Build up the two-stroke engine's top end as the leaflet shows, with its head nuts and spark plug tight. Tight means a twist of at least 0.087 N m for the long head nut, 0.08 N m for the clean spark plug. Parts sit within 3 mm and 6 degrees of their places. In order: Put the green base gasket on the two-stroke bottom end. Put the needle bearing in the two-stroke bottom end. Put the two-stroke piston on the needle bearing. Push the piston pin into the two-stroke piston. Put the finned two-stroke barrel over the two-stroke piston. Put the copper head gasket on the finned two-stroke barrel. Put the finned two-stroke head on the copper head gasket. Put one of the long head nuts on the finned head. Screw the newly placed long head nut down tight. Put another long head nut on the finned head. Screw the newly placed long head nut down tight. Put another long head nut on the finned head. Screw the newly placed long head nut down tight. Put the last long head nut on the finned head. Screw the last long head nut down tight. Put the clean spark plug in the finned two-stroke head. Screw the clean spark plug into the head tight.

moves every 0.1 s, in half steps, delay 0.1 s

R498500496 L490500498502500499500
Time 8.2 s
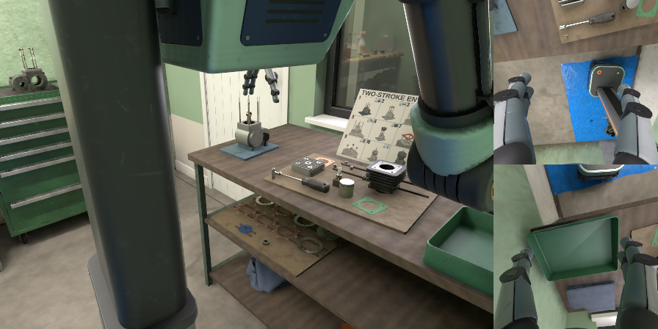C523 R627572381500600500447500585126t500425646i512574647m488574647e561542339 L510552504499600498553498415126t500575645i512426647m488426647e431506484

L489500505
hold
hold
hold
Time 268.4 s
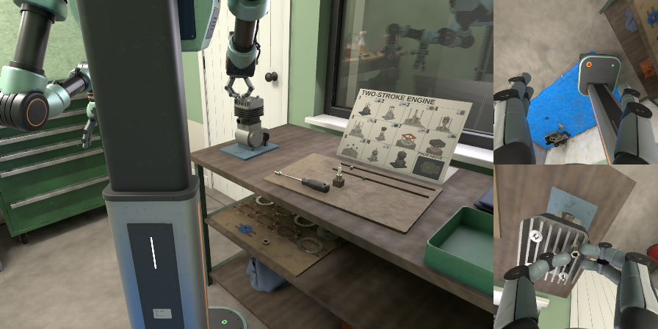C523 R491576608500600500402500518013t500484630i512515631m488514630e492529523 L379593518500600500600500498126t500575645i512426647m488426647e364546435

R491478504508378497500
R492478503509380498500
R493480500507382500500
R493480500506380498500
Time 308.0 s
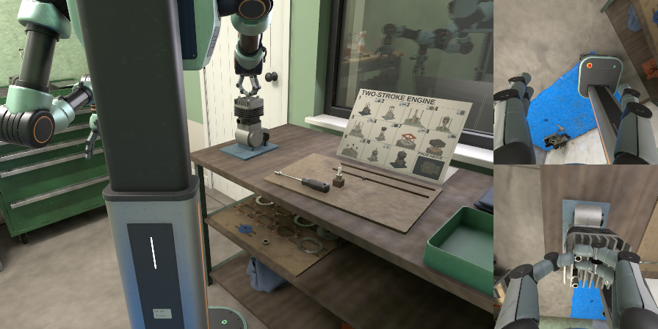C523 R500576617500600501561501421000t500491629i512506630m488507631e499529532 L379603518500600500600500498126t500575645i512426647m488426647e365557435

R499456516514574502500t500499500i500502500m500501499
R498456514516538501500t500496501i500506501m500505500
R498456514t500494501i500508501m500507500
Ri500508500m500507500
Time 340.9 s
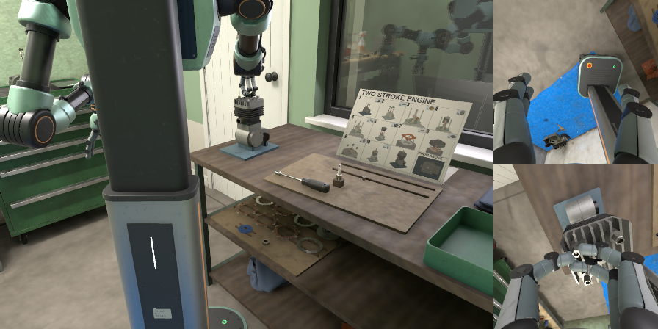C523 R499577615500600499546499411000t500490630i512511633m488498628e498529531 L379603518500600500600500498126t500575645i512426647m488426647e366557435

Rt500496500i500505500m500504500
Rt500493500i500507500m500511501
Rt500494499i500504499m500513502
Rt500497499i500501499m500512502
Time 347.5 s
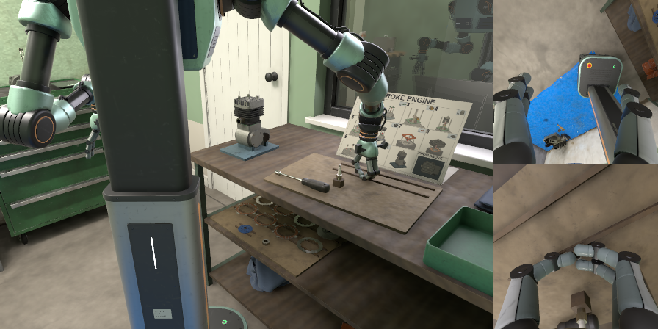C523 R602632519500600501535500406000t500491629i512506630m488507630e568528455 L380603518500600500600500498126t500575645i512426647m488426647e366557435

R498496487
R495496486
R494496485
R494496485
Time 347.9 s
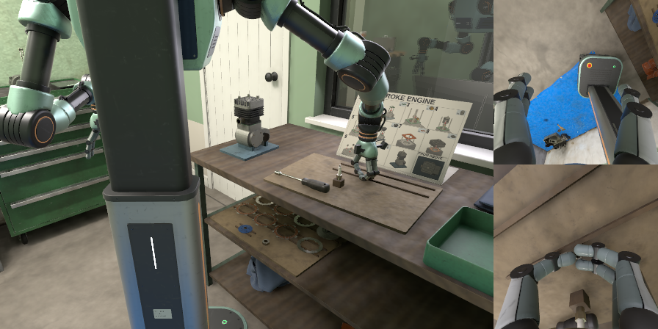C523 R600632518500600500535500406000t500491629i512506630m488507630e569527453 L380603518500600500600500498126t500575645i512426647m488426647e366557435

R496496485
hold
L490504497
hold
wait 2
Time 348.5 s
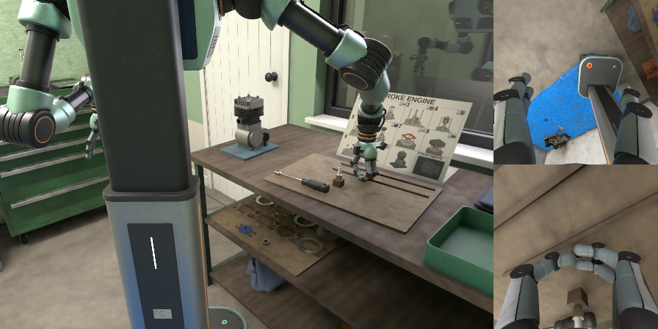C523 R600632517500600500535500406000t500491629i512506630m488507630e569527453 L380603518500600500600500498126t500575645i512426647m488426647e365557435

Rt500499500i500501500m500501500
Rt500496500i500505500m500505500
Rt500494501i500508501m500507501
Rm500507501
hold
Rt500498500m500502500
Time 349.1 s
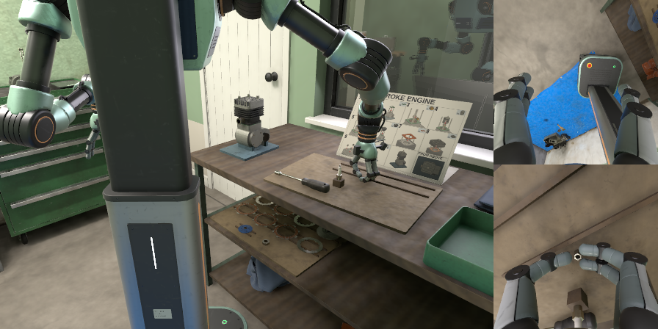C523 R600632517500600501535500406012t500485630i512514631m488514631e569527453 L380603518500600500600500498126t500575645i512426647m488426647e365557435

Rt500499500
hold
R501496494
R501498494
R500500493
R501500492
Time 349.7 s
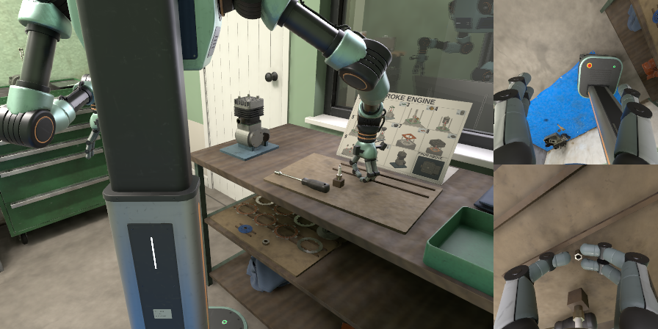C523 R600632517500600501535500406013t500485630i512514631m488514631e568527453 L380603518500600500600500498126t500575645i512426647m488426647e365557435

R502498493
hold
hold
Rt500505500i500495500m500496500
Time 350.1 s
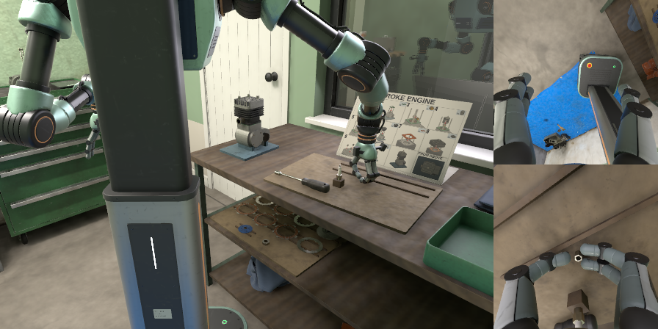C523 R600633517500600501535500406013t500485630i512514631m488514631e568528453 L380603518500600500600500498126t500575645i512426647m488426647e365557435

Rm500495500
Rt500505500i500494500m500495500
Rt500504500i500494500m500495500
Rt500504500i500494500m500495500
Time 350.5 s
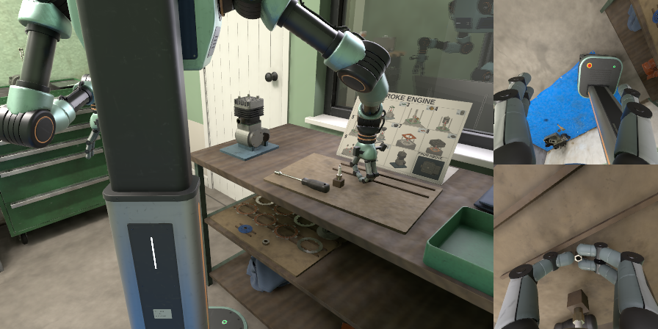C523 R600633517500600501535500406002t500490630i512508631m488509631e568528453 L380603518500600500600500498126t500575645i512426647m488426647e365557435

Rt500499500i500498500m500497500
Rt500500498i500499498m500499498
hold
Rt500503499i500498499m500498499
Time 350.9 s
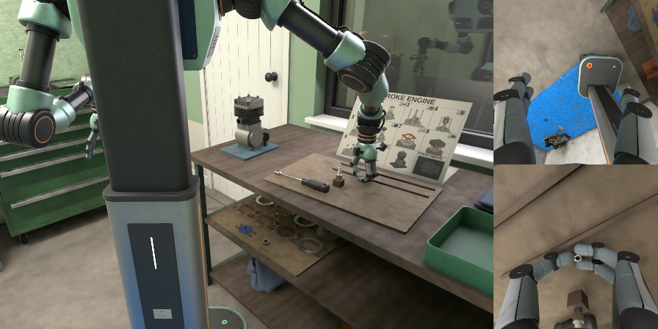C523 R600633517500600501535500406000t500490629i512506631m488507630e568528453 L380603518500600500600500498126t500575645i512426647m488426647e365557435

hold
hold
Ri500498499
hold
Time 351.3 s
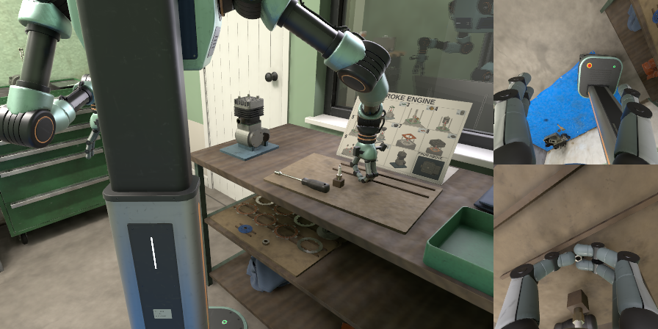C523 R600633517500600501535500406000t500491629i512506631m488507631e568528453 L380603518500600500600500498126t500575645i512426647m488426647e365557435

hold
R501486492
R501476492
R502468493
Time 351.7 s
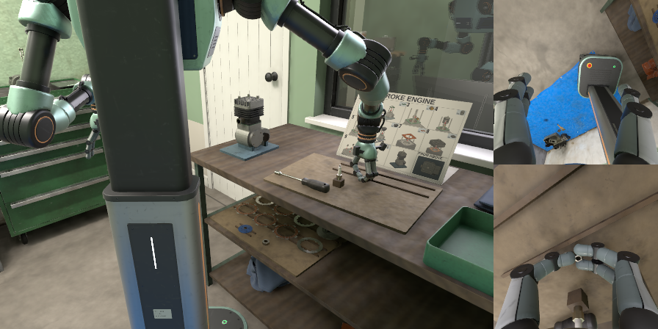C523 R600631517500600501535500406000t500491629i512506631m488507631e569526452 L380603518500600500600500498126t500575645i512426647m488426647e365557435

R502468493
R502470493
R503476490
R503484490
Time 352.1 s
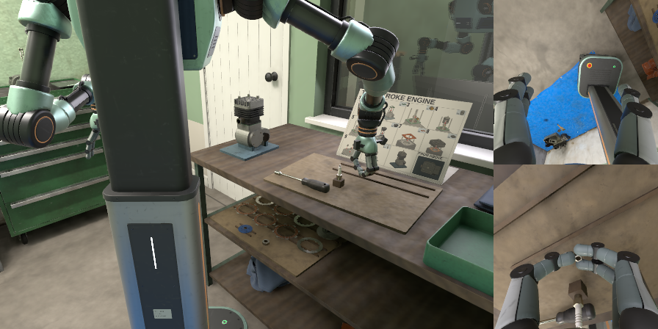C523 R600626517500600500535500406000t500491629i512506631m488507631e573519452 L380603518500600500600500498126t500575645i512426647m488426647e365557435

R501490492
hold
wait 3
R501490492 L489500496
R501478492e481530522 L489490496e534508542
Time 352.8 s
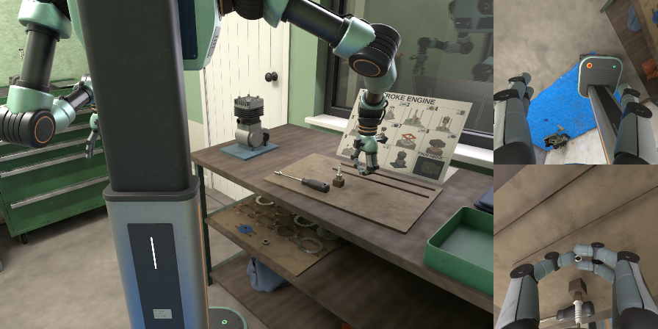C523 R599626517500600500535500406000t500491629i512506631m488507631e573519452 L380603518500600500600500498126t500575645i512426647m488426647e365557435

R503462490e479514521 L489476496e537492542
R503450490e480500520 L492462496e539480541
R503440490e487488520 L492450496e535480543
R503440490e487490520 L489452496e534482545
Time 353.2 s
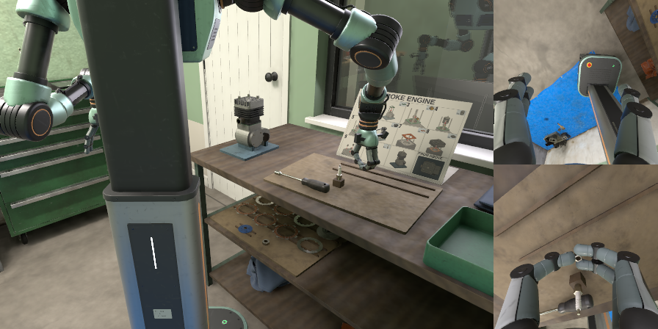C523 R599619517500600500535500406000t500491629i512506631m488507631e574509452 L380595518501600500600499498126t500575645i512426647m488426647e365549435

R503446490e485498519 L489458496e537484545
R504450492e481504517 L489462496e540484543
R504452492e479506519 L489464496e540484543
R503450490e481506517 L489464496e539484545
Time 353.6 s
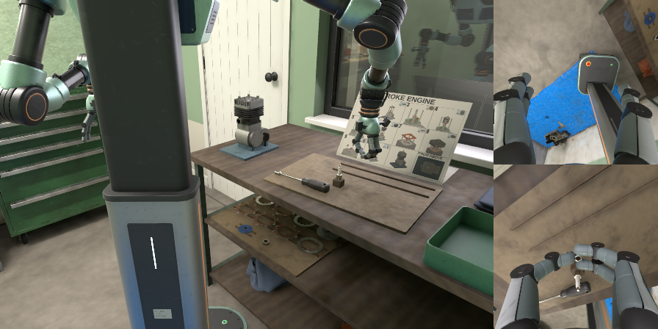C523 R600609517500600500535500406000t500491629i512506631m488507631e574500452 L380585518500600500600500498126t500575645i512426647m488426647e364540435

R503448490e481504517 L489462496e539484545
R503454490e479510519 L489466496e541484544
R502466489e470526520 L489478496e544486542
Le545500543
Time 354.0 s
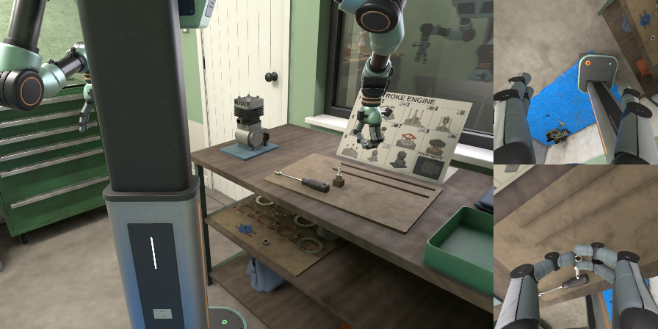C523 R600600517500600500535500406000t500491629i512506631m488507631e574492452 L380577518500600500600500498126t500575645i512426647m488426647e364530435

R501490492 L489502496
L490504497
hold
hold
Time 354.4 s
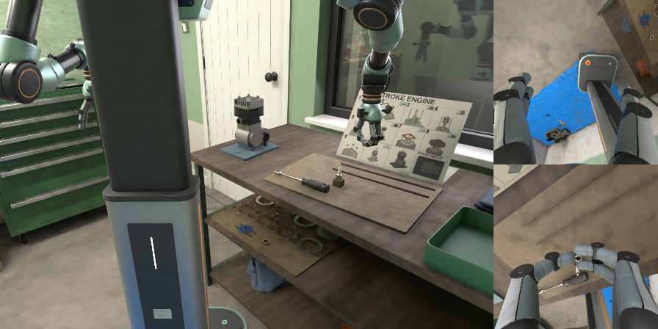C523 R599600517500600500535500406000t500491629i512506631m488507631e573492452 L380576518500600500600500498126t500575645i512426647m488426647e365530435

R491484514500466497500
R480476540500428497500
R472472559500406497500
R468472564500398497500
